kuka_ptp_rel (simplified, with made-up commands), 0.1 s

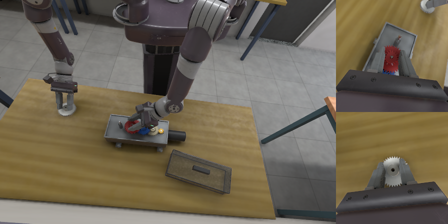R joints 92 67 48 66 104 46 -2, 205 -538 28, 69 -19 -69, -26 -97 0, 36. L joints -39 70 21 74 111 38 21, 371 -234 101, -4 -71 -70, -100 4 2, 34. Torso joints 909. Base. Camera 674 -219 737, -46 20 -86, 19 97 12

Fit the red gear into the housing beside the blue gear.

R: PTP_REL {A1 -0.05, A2 0.13, A3 -0.08, A4 -0.07, A5 -0.10, A6 0.01, A7 0.15}
R: GRIP(0.0)
L: PTP_REL {A1 0.07, A2 0.16, A3 0.27, A4 -0.24, A5 0.49, A6 0.36, A7 -0.75}
L: GRIP(44.3)
